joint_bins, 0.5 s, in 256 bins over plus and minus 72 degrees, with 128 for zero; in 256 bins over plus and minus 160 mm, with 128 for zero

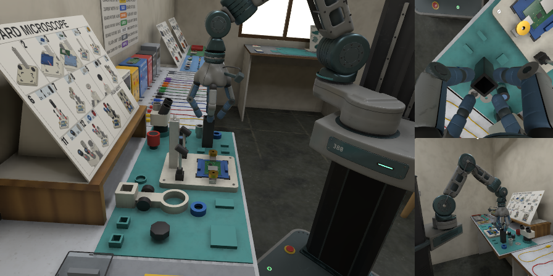R joints 118 -78 24 110 0 46 1, 269 -385 897, 0 0 -100, 75 -66 0, 46, tips 0 -33 158, 32 0 157, 0 32 157, -33 0 157. Torso joints 596. Base. Camera 868 204 1215, -64 -63 -43, -72 69 7

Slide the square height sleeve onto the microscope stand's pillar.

127 128 131 129 128 124 128 73 128 128 128 128 128 128 128 128 128 128 128 128 128 128 128 128
